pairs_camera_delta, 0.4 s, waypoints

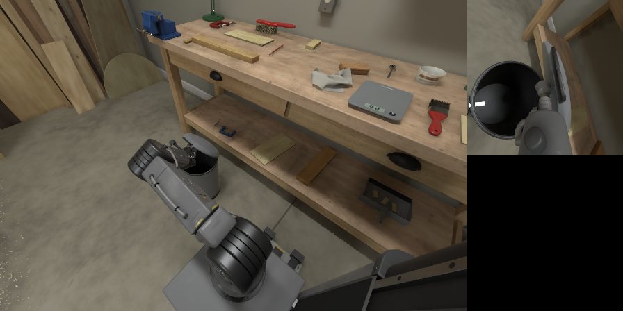R -248 -58 1060, -12 -42 90, 44 -84 -33, 40. Base. Camera 1270, 0 -66 -75

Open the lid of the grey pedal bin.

position x=+54 y=-69 z=-3 rotation rx=-1.9 ry=+1.8 rz=-1.0 | base forward=+0 left=+0 turn_left=+0.0
